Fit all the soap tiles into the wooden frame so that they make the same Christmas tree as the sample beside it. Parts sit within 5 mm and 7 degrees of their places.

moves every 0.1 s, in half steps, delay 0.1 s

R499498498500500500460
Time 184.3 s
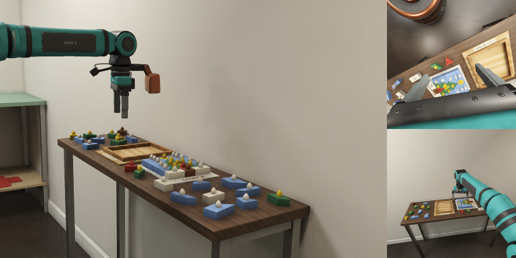C511 R442562619500600500466500594110

R507500487500500500460
R524506473500500500460
R546512450500500500460
R570520430500500500464
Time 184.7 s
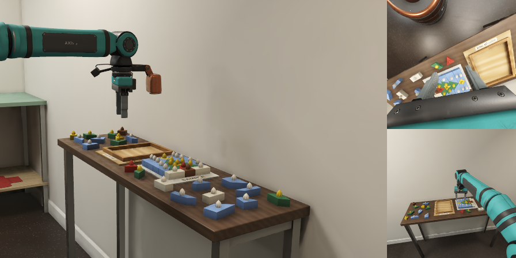C511 R445563616500600500465500594044

R588528411
R601534399
R607536392
R608538390
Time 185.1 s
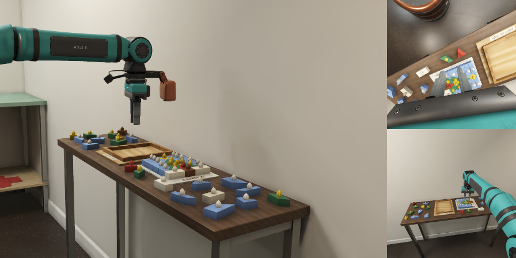C511 R459568602499600500466500594028

R608540388
R610542389
R610544389
R610546390
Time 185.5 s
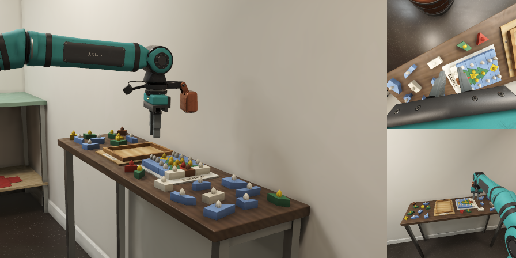C511 R477575585499600500466500594028

R607550392
R607552392
R607554392
R607554394501500498500
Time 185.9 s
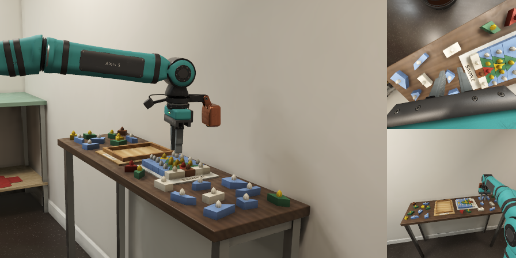C511 R494583569499600500466500594028

R604556395
R599554400
R588548411
R571540428
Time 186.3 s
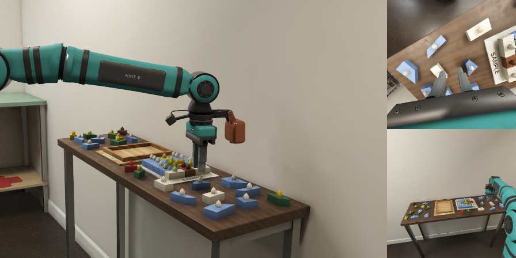C511 R510592554500600501466499594028

R549526449
hold
R511504489
hold
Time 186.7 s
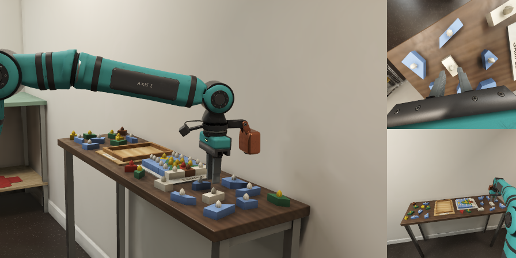C511 R516595547500600501466499594028

hold
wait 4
R496494501
hold
hold
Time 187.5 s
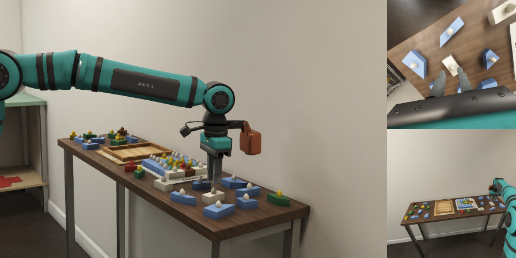C511 R517595547500600500466500594028

hold
hold
R499520502
R501542504
R501550504
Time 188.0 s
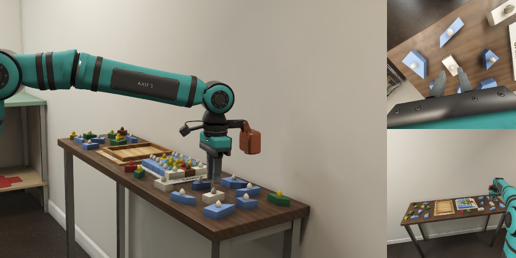C511 R516596547500600500466500594028

R499542504
R498526501
hold
hold
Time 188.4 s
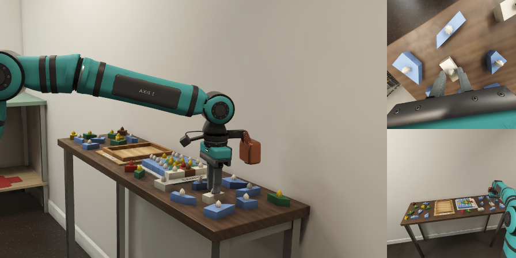C511 R517603548500600500466500594028

R498500499500500500479
hold
hold
hold
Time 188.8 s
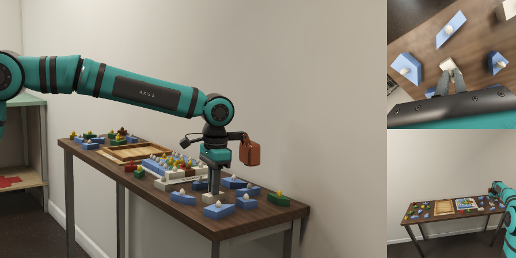C511 R517604548500600501466499594013

R498494501
R498480501
R497460505498498499500
R485438519498492499500
R468424541500484500500
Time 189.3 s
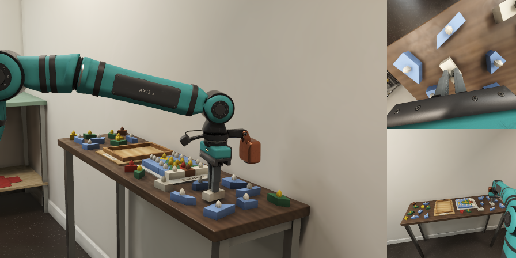C511 R516599548500600500465500593013

R446426571500472500500
R429434597500462500500
R412452620500454500500
R404468630500448500500
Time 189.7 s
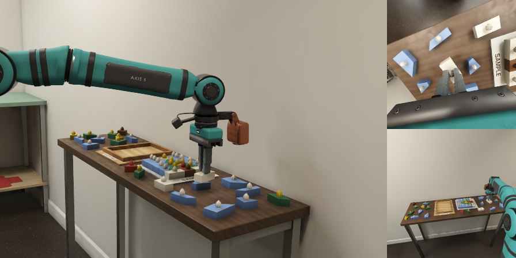C511 R507589561500600500449501586013

R400480635502446501500
R398486636502446501500
R397490638502446501500
R397492638502446501500
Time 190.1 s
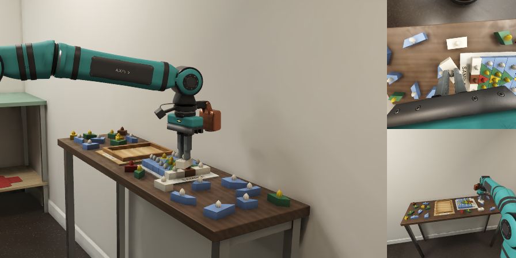C511 R492587582500600500426501568013

R397494638502444501500
R397496638501444502500
R397498638499444502500
R397500638499446502500
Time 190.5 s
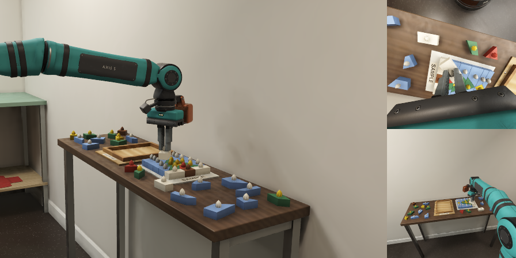C511 R476586603500600500410500543013

R397502638502446501500
R395504638502446501500
R397506638502444501500
R397508638502444501500
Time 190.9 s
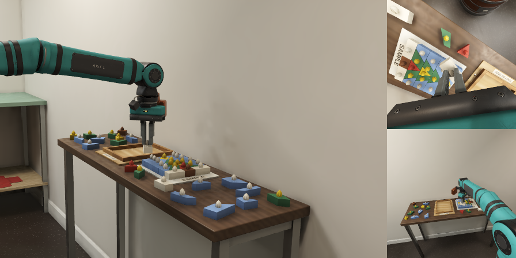C511 R460587625501600499401501515013

R400508635501446502500
R406508628501450502500
R420508607501458502500
R436506584502466501500
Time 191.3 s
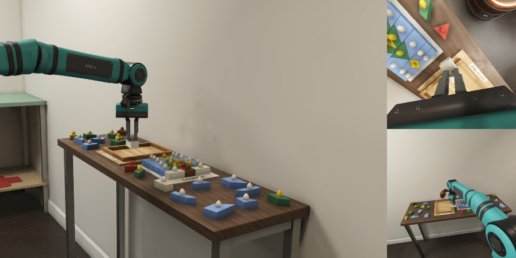C511 R445588645500600499401500487013

R459504553502478501500
hold
hold
hold
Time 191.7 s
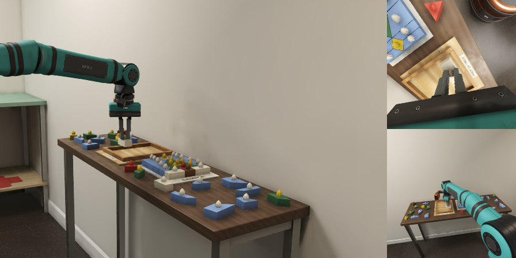C511 R440589652500600500403500478013

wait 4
R499496496
R500496494
hold
hold
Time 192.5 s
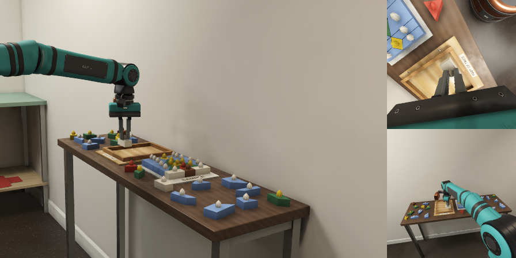C511 R440589652500600500403500478013

hold
hold
R501518498
R501536498
R501550498
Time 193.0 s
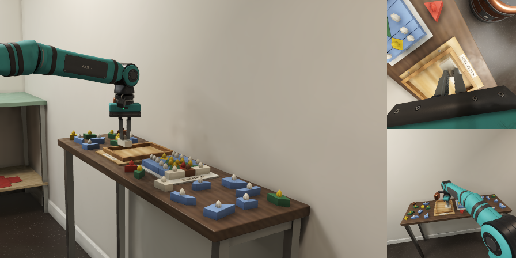C511 R440590651500600500403500478013

R501550498
R499546496
R500538494
R498526491
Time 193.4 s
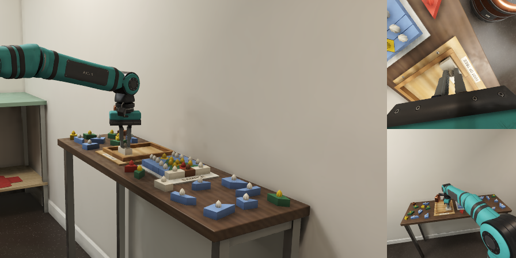C511 R441599651500600500403500478013

R498516491
R498506491
hold
R499498496
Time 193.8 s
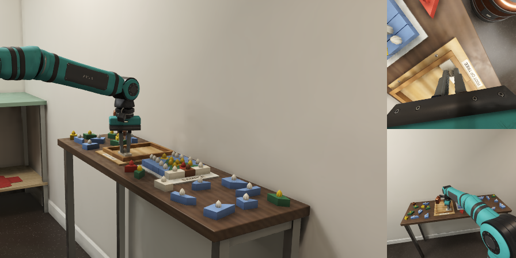C511 R441602651500600500403500478013

hold
hold
R499498496498500499510
R499498496498500499508
hold
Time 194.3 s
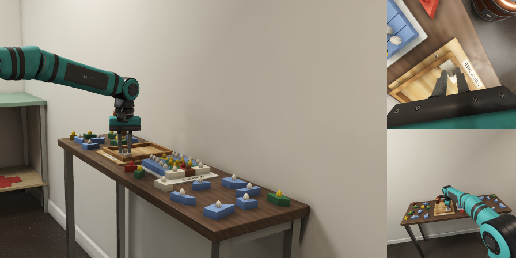C511 R441602650500600500403500478021

hold
R498486499
R498468499
R505456489
R515456469
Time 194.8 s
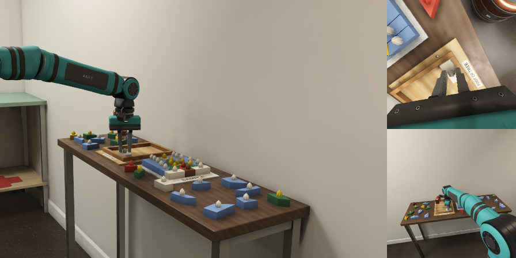C511 R441599650500600500403500478021

R531464438500500500507
R546472405500498500500
R557478379
R566482360
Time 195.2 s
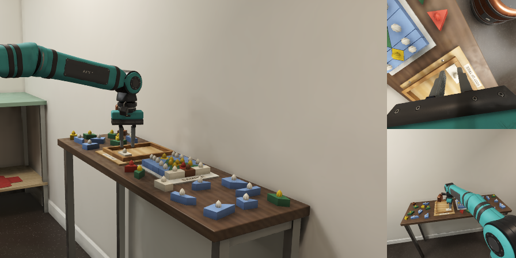C511 R446594641500600500403500477028

R570484353
R572486347501498498500
R574492346
R574496346
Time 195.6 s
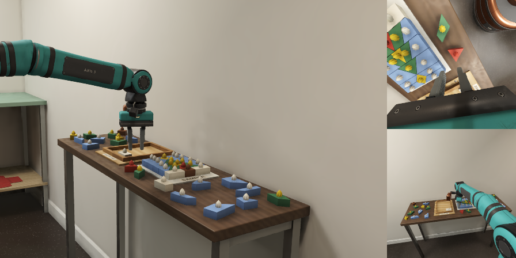C511 R457592619500600500403500476028

R574500346498498499500
R574506346
R573508348498496499500
R572510354
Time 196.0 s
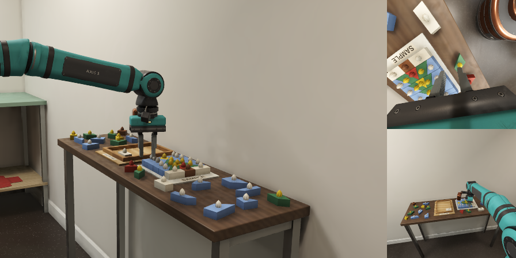C511 R469593596500600500403500475028

R564510368
R552510390
R537508421
R521504454
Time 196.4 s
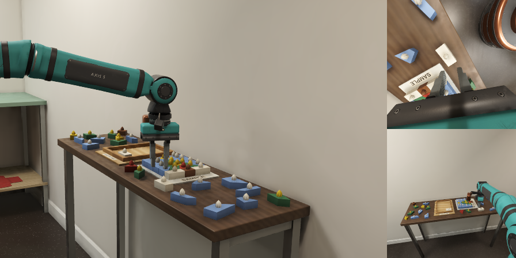C511 R479595576500600500403500474028

hold
hold
hold
hold
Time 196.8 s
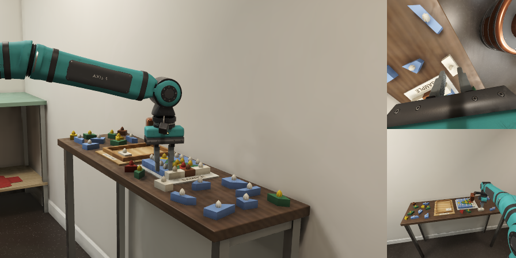C511 R481595572500600500403500474028

hold
hold
R498498501
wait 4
R499520502
R499540502500498500500
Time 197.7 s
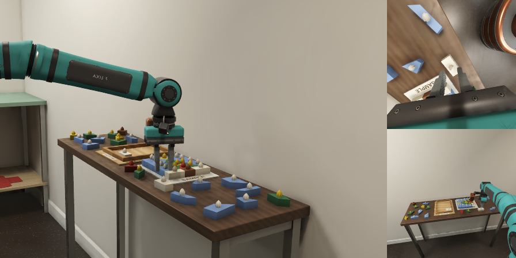C511 R480595572500600500403500474028

R499548502
R498542501
R498526499
hold
